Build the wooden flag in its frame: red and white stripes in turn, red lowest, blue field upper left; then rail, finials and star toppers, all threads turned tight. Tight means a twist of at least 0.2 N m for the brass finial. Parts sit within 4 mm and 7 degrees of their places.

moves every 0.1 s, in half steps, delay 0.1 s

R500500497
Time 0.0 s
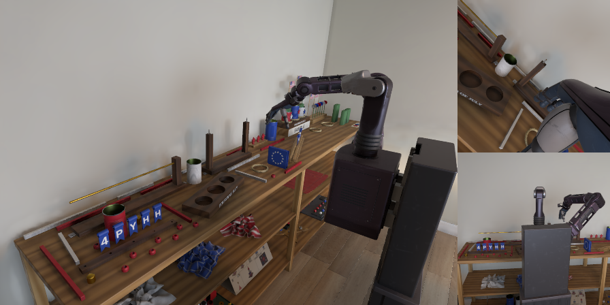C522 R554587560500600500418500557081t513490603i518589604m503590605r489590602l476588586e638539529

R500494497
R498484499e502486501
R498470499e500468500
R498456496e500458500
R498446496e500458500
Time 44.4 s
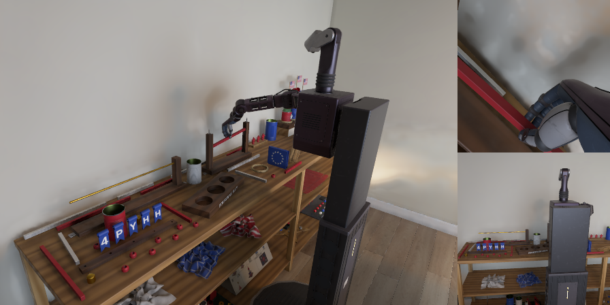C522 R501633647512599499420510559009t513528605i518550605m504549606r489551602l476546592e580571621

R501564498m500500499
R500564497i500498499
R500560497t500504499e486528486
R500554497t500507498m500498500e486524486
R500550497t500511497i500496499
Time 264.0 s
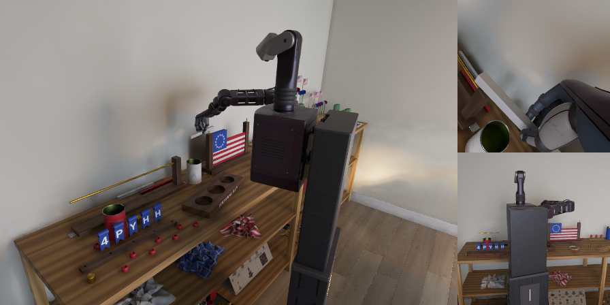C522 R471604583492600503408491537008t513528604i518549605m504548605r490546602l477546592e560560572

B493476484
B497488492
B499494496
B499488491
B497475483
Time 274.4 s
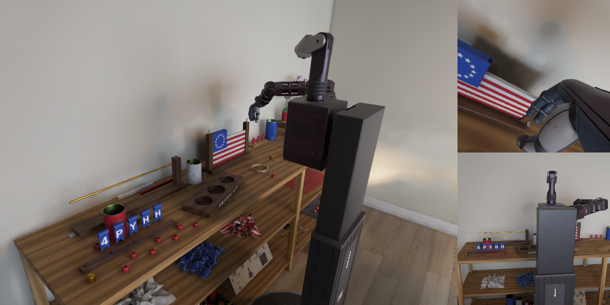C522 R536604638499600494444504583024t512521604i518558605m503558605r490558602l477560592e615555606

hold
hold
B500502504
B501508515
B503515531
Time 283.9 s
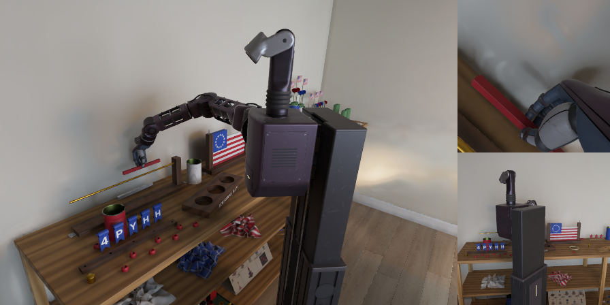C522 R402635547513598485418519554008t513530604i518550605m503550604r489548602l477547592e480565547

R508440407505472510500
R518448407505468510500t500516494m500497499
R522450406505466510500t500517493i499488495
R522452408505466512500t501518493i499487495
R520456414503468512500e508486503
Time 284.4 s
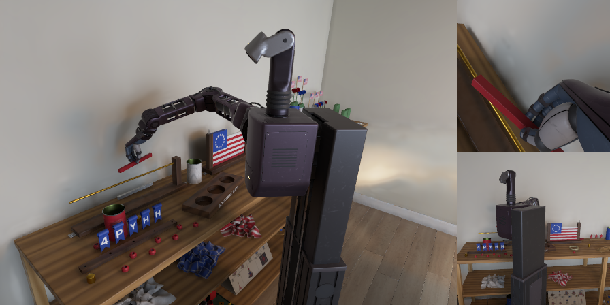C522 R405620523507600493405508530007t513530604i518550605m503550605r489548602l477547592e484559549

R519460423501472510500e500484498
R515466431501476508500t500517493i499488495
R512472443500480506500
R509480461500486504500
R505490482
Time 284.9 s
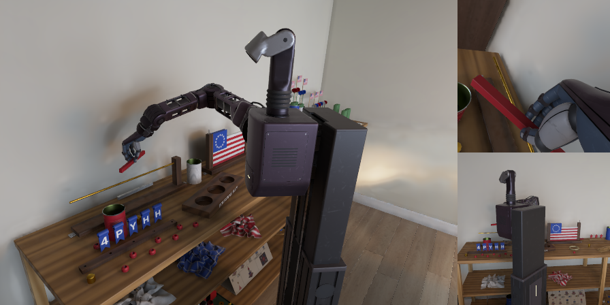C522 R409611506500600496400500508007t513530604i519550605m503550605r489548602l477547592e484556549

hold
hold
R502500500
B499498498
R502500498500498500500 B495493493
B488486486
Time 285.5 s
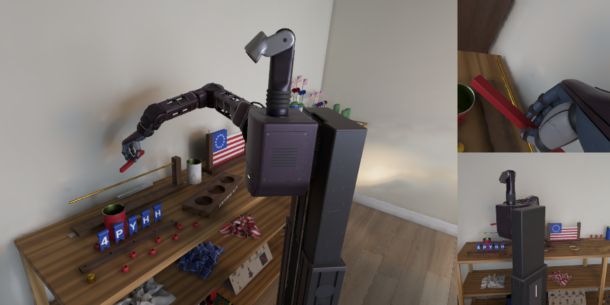C522 R409610505499600496400500507007t513530604i519550605m503550605r489548602l477547592e484556549

Rr501496498 B482478479
B476471472
B471465466
B466460460
B462456456
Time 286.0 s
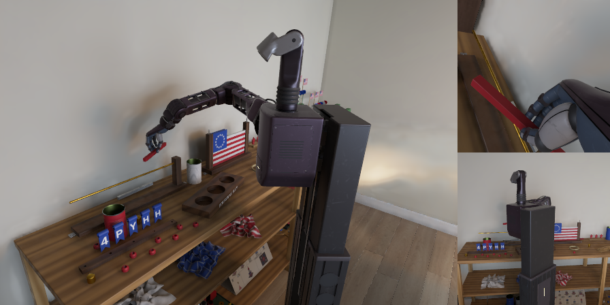C522 R427610535499600496401500516007t513530604i519549605m503550605r490548602l477547592e504556568

B459453452
B457451450
B456449448
B455448449
B456449449
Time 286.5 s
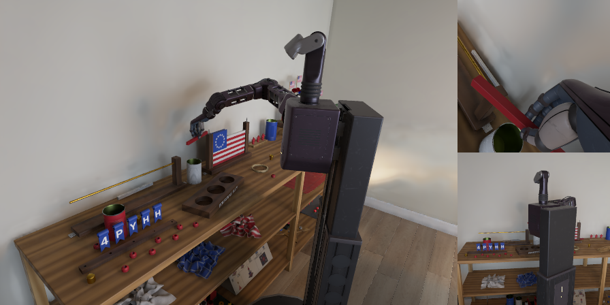C522 R468610583498600496406500534007t513530604i519549605m503550605r490548602l477547592e548556601

B458451451
B460454453
B464458458
B468462462
B473468468
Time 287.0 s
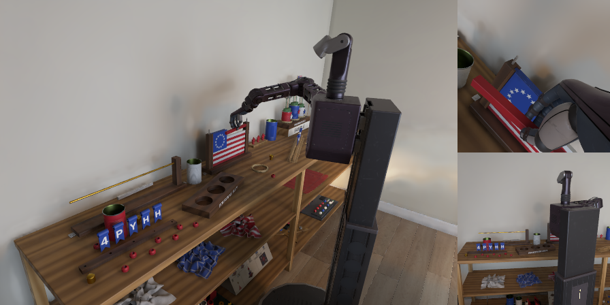C522 R514610621497600496414500550007t513530604i519549605m503550605r490548602l477547592e597556625

B479475475
B485481482
B491489489
hold
hold
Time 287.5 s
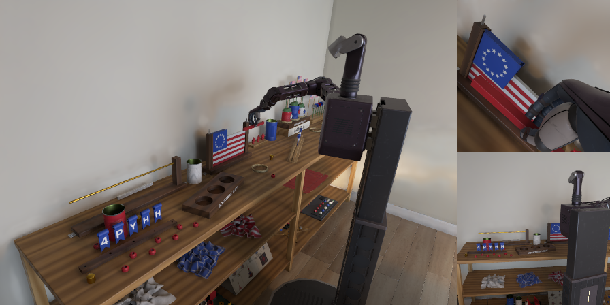C522 R536610635497600496418499557007t513530604i519549605m503550605r490548602l477547592e621556633

hold
hold
Rt501516494
hold
hold
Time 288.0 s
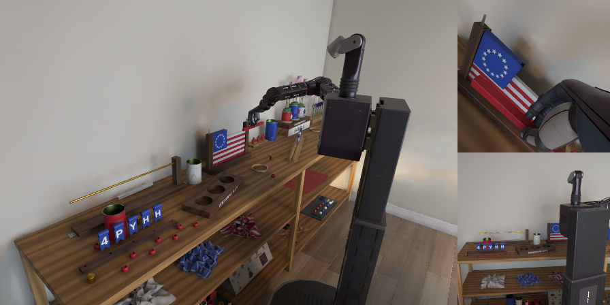C522 R535610634497600496417500556007t513530604i519549605m503549605r490548601l477547592e622556633

hold
R487498509503500500500
R476500524505500504500
R466500536506500505500
R458500541507502507500
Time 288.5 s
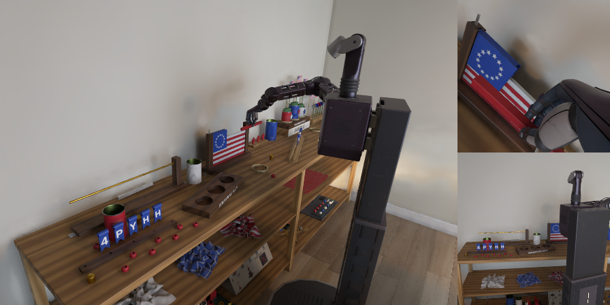C522 R531610638496600499417497556007t513530604i519549605m503549605r490548601l477547592e620556633

R451498549510502508500
R451500552510500508500
R453500548510500508500
R457500543510502508500e464498494
R463500538509502506500
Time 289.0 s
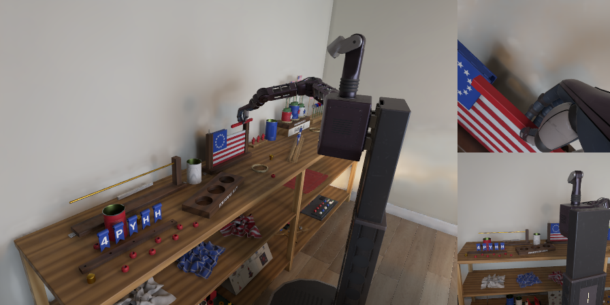C522 R519611652490599506418488557007t513530604i519549605m503549605r490548601l477547592e610556632

R470500531508500504500
R476504522
R481506515
R489502508501500502500
R498500501
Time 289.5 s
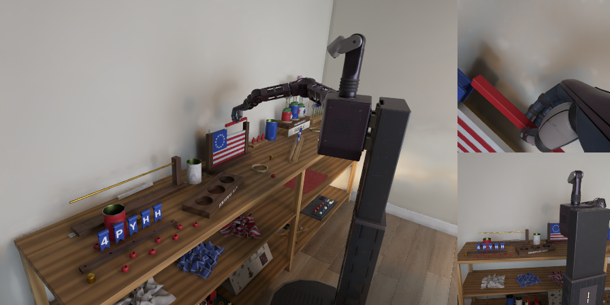C522 R511612659487599510419484556007t513530604i519549605m503549605r490548601l477547592e601557631

hold
hold
hold
hold
R499506496507500510500
R501512494513498518500
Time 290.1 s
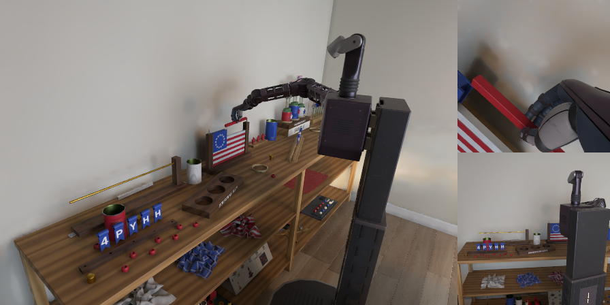C522 R511612659487599510419483556007t513530604i519549605m503549605r490548601l477547592e601557631

R502514496509498513500
R501512494503498505500
R498506494
R496502491t500515494
R496500491
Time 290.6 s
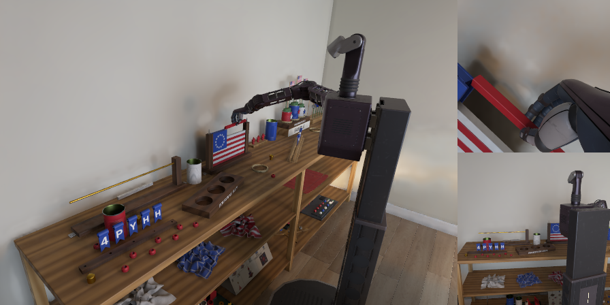C522 R511615659478596516420473554007t513530604i519549605m503549605r490548601l477547592e604561631

R499502491498500501500
R503502493497500502500
R504502495497500502500t500518493i498488495
R505502494
R508502494496500498500
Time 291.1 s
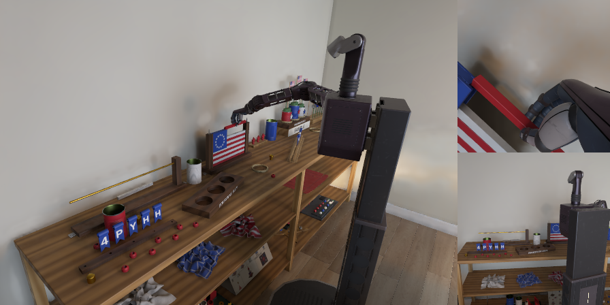C522 R511616658477596514420473554007t513529604i518549605m503549604r490548601l477547592e604561632

R506502498490500490500
R501500502485500481500
R498500504482500478500
R495502503482500478500e461484486
R495502503483500483500
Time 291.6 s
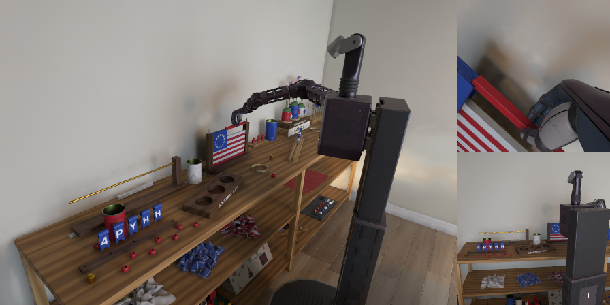C522 R511617658488599504418488556007t512530604i517549605m503549605r490548601l477547592e600559630

R497502502484500484500
R498502501490500490500
hold
hold
R500510497
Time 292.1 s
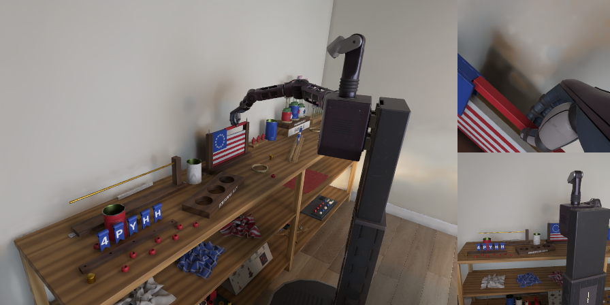C522 R510618658500600493418504556007t513530604i517549605m503549604r490547601l477547592e593559628

R499522498498500501500
R499528498
R499526498
R499526498
R499522498
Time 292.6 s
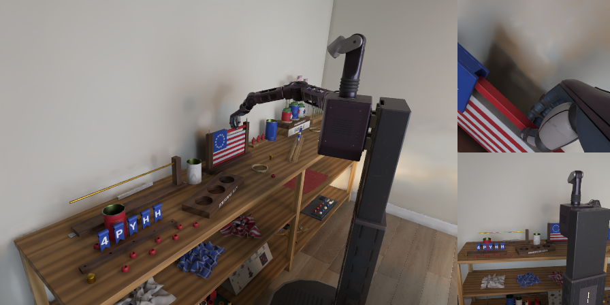C522 R510623658500600492417504556007t513529604i517549605m503549604r490547601l477547592e592562628

R499516498
R499512498
R499506498
hold
hold
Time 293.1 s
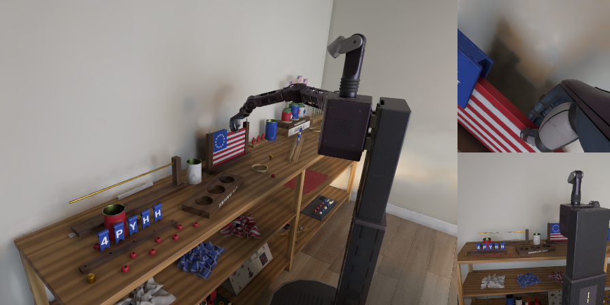C522 R510627658499600493418504556007t513529604i517549605m503549604r490547601l477547592e591564627

R499504498t500509497i500494498m500499499r500499499
Rt500501500i500500501m500499500r500500501
Rt500498500i500502500m500502500r500502500l500502500
Rt500496500i500504500m500505501r500504500l500505500
Rt500494499i500507499m500508500r500508500l500511500
Rt500494500r500508501l500508500
Rt500496500i501504500m500504500l501507500
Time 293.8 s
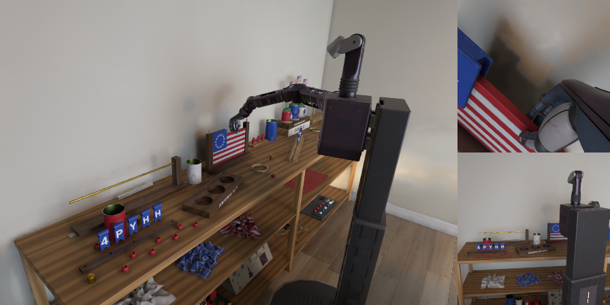C522 R510628659499600492418504556017t512524604i517553605m503554605r490552601l476553592e591564627

Rt500499501
R502490496r500502500
R505476497
R512464499500502500500
R524458503500506500500
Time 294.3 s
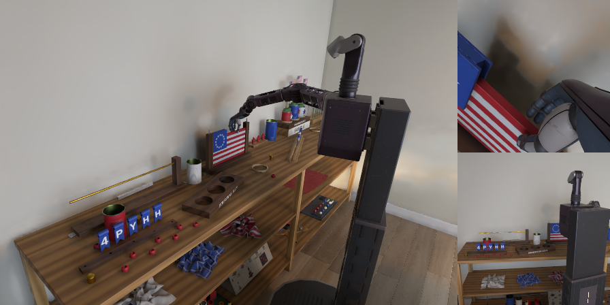C522 R510626659499600492417504556024t512521605i518557605m503558605r490558602l477559592e592563628

R535456505500508500500
R545450508499510498500e542468512
R556446510498512497500
R564444511498514497500
R571444514498516497500
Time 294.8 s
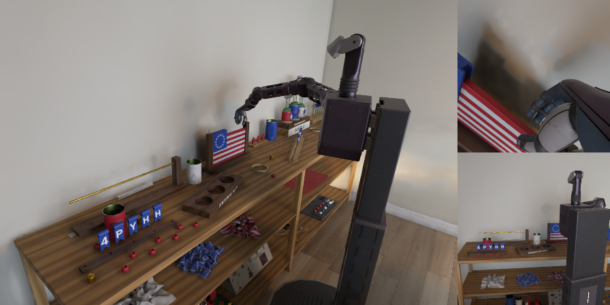C522 R520614661500600492422505563024t512521605i518557605m503558605r490558602l477559592e602556631

R574442514498516497500
R570444512498516497500
R562448512500514497500
R553456509500512497500
R545464508498510497500
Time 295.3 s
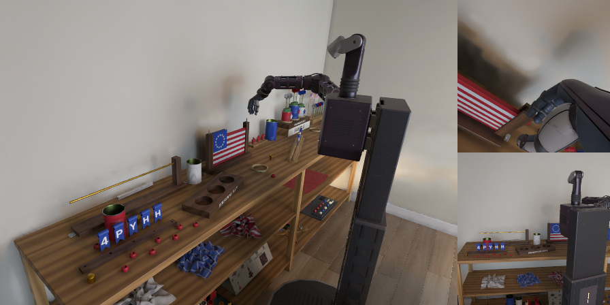C522 R538599665500600491432507573024t512521605i518557605m503558605r490558602l477559592e619552632

R531474505498508497500
hold
hold
hold
hold
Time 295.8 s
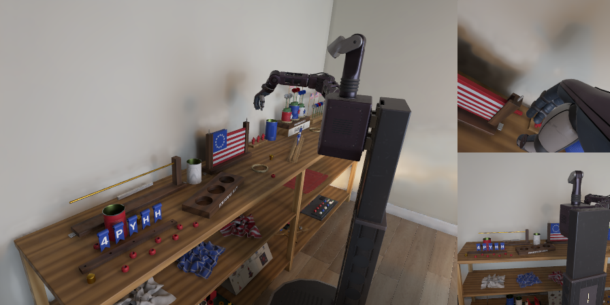C522 R545594667501599490437509577024t512521605i518557605m503558605r490558602l477559592e624552632

hold
B503504503
B507510507
R497498495 B512517513
R493498493 B517523518
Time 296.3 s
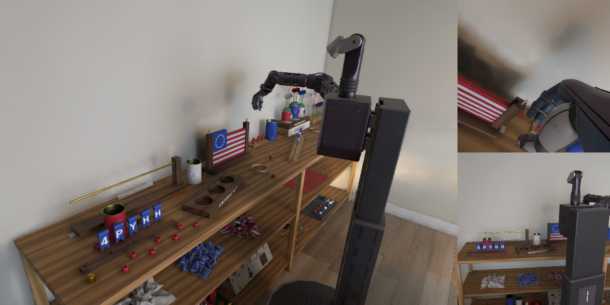C522 R541594664501599489436509576024t512521605i518557605m503558605r490558602l477559592e621551631

B522530523
R495500496500500500500 B526536527
B529542532
B532546535
B535550538
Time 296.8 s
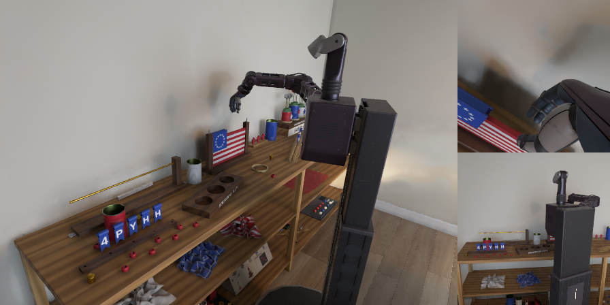C522 R505594643502599490428509569024t512521605i518557605m503558605r490558602l477559592e592551620

R498500496 B537553540
B538556542
B539558544
B540558544
B540558544
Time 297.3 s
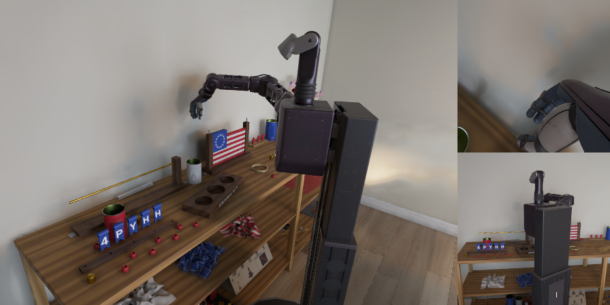C522 R455594604504599490418509557024t512521605i518557605m503558605r490558602l477559592e545552595

B538556542
B537554541
B535551539
B533547536
B529542532
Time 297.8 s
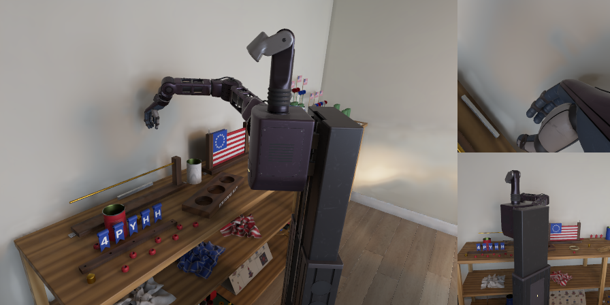C522 R413594558506599491410509543024t512521605i518557605m503558605r490558602l477559592e502552563

B526536528
B522531524
B517524518
B513518513
B509511509
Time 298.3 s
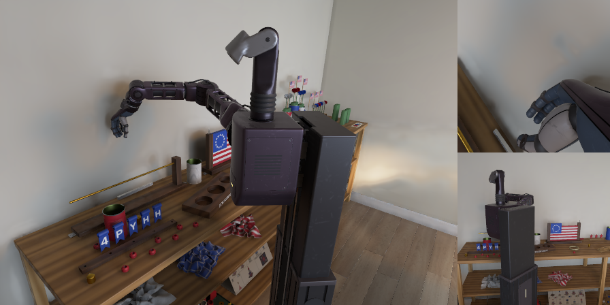C522 R391594527506599492407509535024t512521605i518557605m503558605r490558602l477559592e478552539

hold
hold
hold
hold
hold
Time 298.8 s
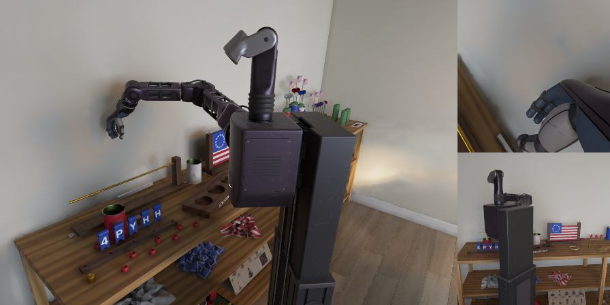C522 R389594525506599491406509534024t512521605i518557605m503558605r490558602l477559592e475552535

hold
hold
hold
hold
R504518506500502500500t500488500i500512501m500512501r499511500l499512499
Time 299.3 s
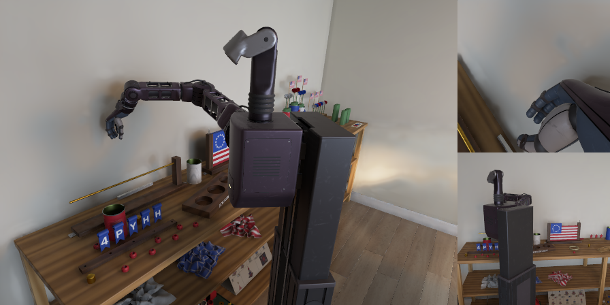C522 R389594524506599491406509534024t512521605i518557605m503558605r490558602l477559592e474552535

R505538514500506500500t500481500i500520501m500517501r500519500l500517499
R508556523500508498500i500517500m500517500r500516500
R508568531500510498500r500509500
R511582537500512498500l500503499
R511590539500512498500
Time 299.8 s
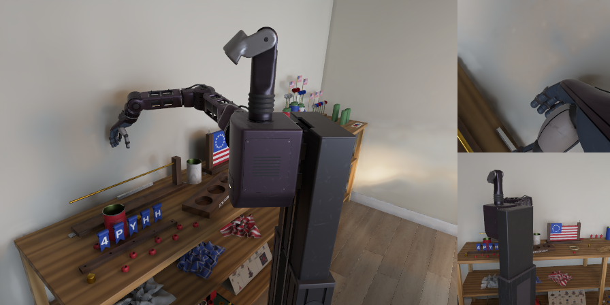C522 R390607530507599491409510540061t512503605i518577606m503577605r490577602l477577591e475556536

R513598543500514498500
R514600545500514498500
R512600545500514498500
R511598543500514498500
R511598541500514500500
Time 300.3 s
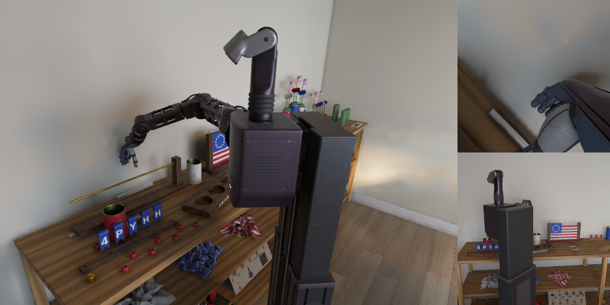C522 R393634542508599489415513551063t512502605i518577605m503577605r490577602l477578590e474564536

R511592539500512500500
R508580529500510500500
R506568520500506500500
R505556512500504500500
R504542504
